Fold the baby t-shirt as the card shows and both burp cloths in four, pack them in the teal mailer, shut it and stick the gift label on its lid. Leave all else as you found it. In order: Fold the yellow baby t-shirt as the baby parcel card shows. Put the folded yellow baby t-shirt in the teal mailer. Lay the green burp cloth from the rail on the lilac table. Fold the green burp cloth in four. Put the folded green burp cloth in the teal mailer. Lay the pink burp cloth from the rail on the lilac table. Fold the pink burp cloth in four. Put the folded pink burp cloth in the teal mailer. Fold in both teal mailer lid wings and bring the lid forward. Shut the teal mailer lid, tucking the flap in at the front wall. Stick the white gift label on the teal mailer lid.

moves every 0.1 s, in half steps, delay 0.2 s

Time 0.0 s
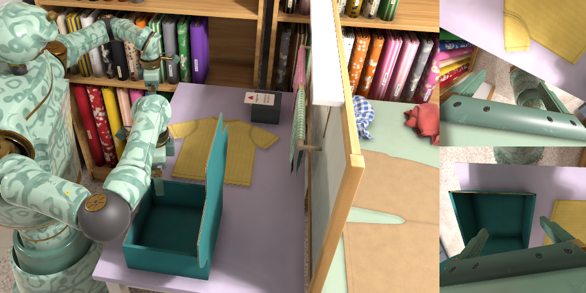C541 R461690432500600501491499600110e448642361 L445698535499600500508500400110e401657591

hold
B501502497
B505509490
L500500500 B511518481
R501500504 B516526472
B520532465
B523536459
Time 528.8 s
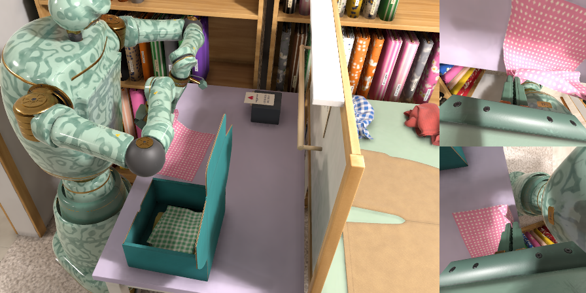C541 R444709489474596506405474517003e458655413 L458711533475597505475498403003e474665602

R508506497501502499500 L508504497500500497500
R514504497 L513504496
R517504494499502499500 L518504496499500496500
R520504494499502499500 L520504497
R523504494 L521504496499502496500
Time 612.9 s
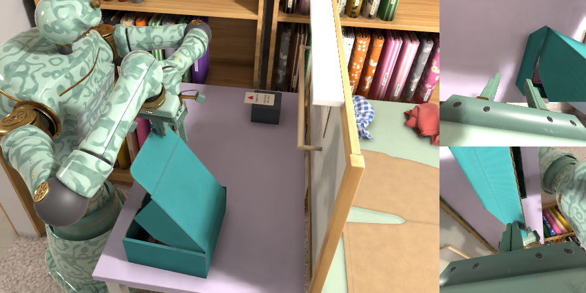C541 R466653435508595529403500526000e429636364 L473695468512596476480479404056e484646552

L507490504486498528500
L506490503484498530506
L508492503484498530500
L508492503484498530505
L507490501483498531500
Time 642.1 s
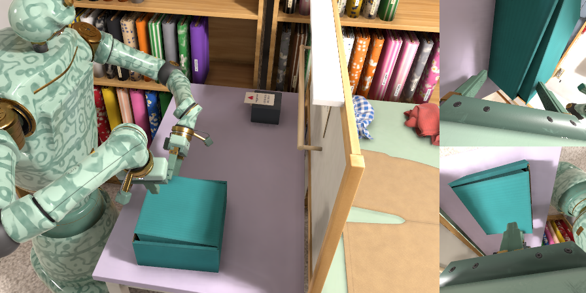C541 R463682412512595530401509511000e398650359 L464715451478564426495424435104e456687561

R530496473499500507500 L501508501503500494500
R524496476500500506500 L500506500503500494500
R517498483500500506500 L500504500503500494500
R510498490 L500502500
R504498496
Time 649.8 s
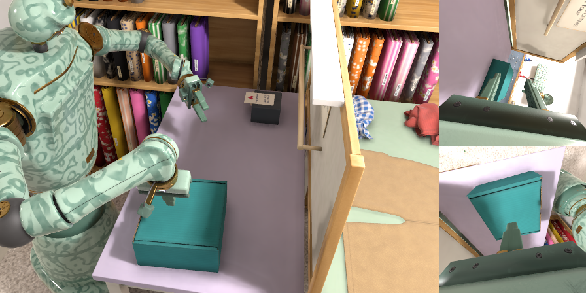C541 R472681403503595530401500511000e404648362 L489694504541526413511403476051e425680612

L499500499500500500497
hold
L499500501500500500497
R500498503 L500498503 B500499500
R501498504 L500498506 B499498500
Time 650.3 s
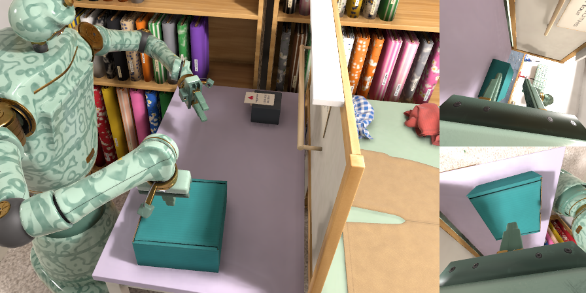C541 R472681403503595530401500511000e404648362 L489694504541526413511403476042e425680612

R503498506 L501498507 B499496500
R503500508 L504498510 B499495500
R504500513 L504500513 B499493500
R506500517 L507500516500500500497 B498492500
R507498518 L507498518 B497490500
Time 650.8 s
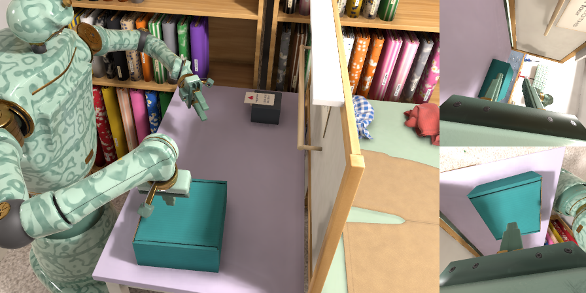C541 R472681403503595530401500511000e405648361 L490694505541526413511403476042e424678611

R508498520 L508498520 B497489500
R508500523 L508500523 B497487500
R511500525 L511498525 B497487500
R510500527 L511498525 B496486500
R511498528 L511498528 B496485500
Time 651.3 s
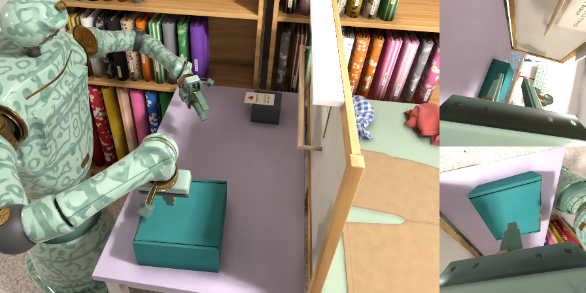C541 R472681403503595530401500511000e407648357 L490694504541526413511404476039e419677607

R511498528 L510500530 B496484500
R513500530 L513500530 B496484500
R513500533 L514500531 B496483500
R513498533 L514498531 B496483501
R513498530501502499500 L514498531 B496483501
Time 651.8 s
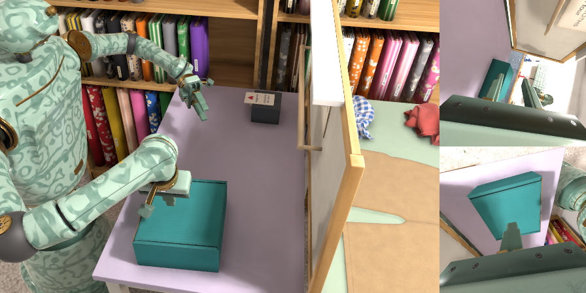C541 R472681403503595530401500511000e409648354 L490694504541526413511403476039e413677601

R513500530 L513498530 B496483500
R511500531 L513498530 B496483500
R513498530 L513500530 B496484500
R511498528 L513500530 B496485500
R511498528 L511498528 B496485500
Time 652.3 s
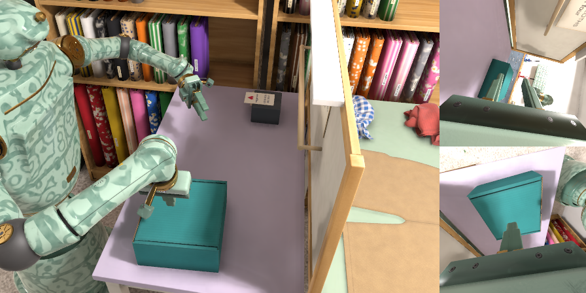C541 R472681403504595531401500512000e410649350 L490694504541526413511404476039e407677593

R511500525 L510498524 B496486500
R510500521 L510498521 B497487500
R508498523 L510500521 B497488500
R507498521 L508500520 B498490500
R506498517 L506500517e501494501 B498491500
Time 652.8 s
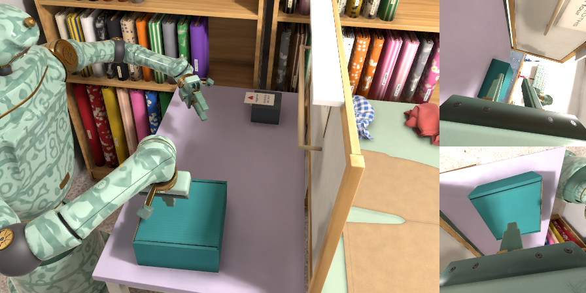C541 R472681403504595531401500512000e412648347 L490694504541526413511404476039e404678587

R506500514 L504498516 B498492500
R506500511 L504498513 B498493500
R503500508 L503498508 B499495500
R501498507 L503500506
B500499500
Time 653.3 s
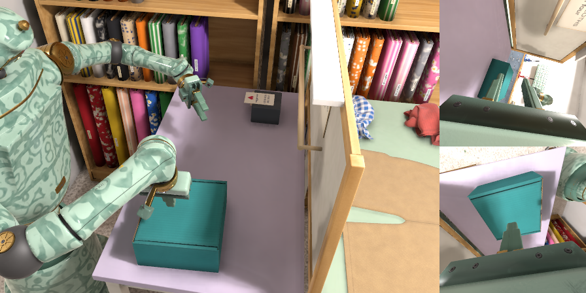C541 R472681403504595531401500512000e412648346 L490694504541526413511404476039e402677584

hold
hold
hold
hold
L501500504499494499500
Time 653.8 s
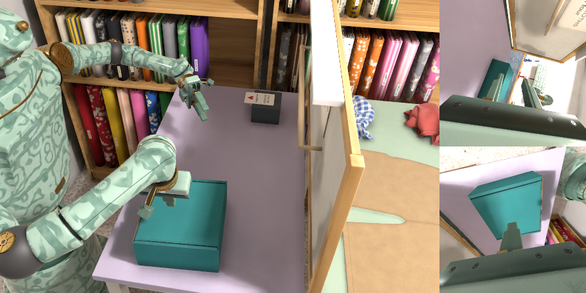C541 R472681403504595531401500512000e412648346 L490694504541526413511404476039e402677583

L504502513499490499500
L507504521497486497500
L511506531497484497500
L514510540497482497500
L517512545497480497500e475516503
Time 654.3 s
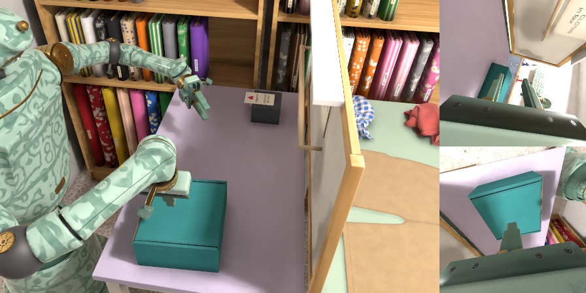C541 R472681403504595531401500512000e412648346 L492695508549524416512403479039e399676585

L518514552496478496500
L520516557496478496500
L521516561496476496500e473530493
L522516565496476496497
L524518567496476496500
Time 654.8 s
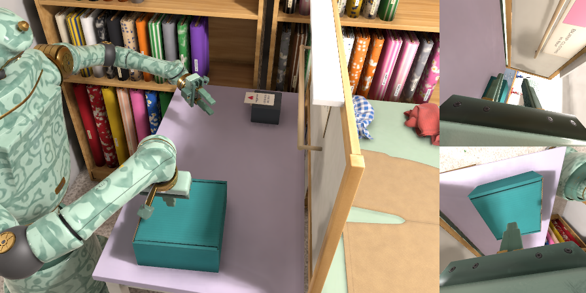C541 R472681403504595531401500512000e412648346 L497699521565520427512402484039e392682584

L522520565496476496500
L524518564496476496500
L522518562496476496500
L520516559496476496500
L518518555496478496500
